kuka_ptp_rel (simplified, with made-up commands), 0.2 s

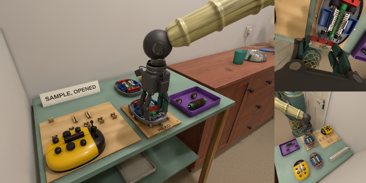R joints 149 35 32 115 -50 -62 57, 650 -207 892, 0 1 -100, -22 -98 -1, 67. Torso joints 410. Camera 336 172 1244, 63 -60 -49, -69 -72 -1

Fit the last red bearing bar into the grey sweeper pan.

PTP_REL {A1 0.47, A2 2.27, A3 -2.18, A4 1.57, A5 -2.59, A6 1.04, A7 0.11}
GRIP(55.9)
SET_torso({t1 1.2})
